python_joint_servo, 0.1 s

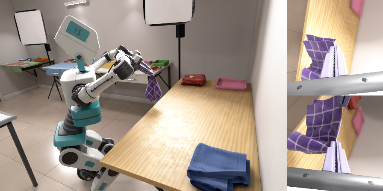R joints 125 31 -91 116 -109 84 5, 523 -70 1033, 80 7 -60, 60 -16 78, 2. L joints 112 35 -80 110 -108 74 152, 553 43 1036, 73 -31 -61, 60 -16 79, 2. Torso joints 187. Base. Camera 133 -1232 1369, 25 89 -38, 95 -30 -8
right.servo_j([2.174, 0.543, -1.593, 2.033, -1.899, 1.461, 0.088])
right.gripper.move(0.002)
left.servo_j([1.948, 0.614, -1.396, 1.916, -1.887, 1.294, 2.648])
left.gripper.move(0.002)
torso.move(0.187)
base.move(0.000, 0.000, 0.000)

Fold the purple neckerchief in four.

right.servo_j([2.174, 0.541, -1.593, 2.030, -1.900, 1.461, 0.088])
left.servo_j([1.947, 0.617, -1.395, 1.918, -1.886, 1.294, 2.648])
base.move(0.015, 0.001, 0.107)
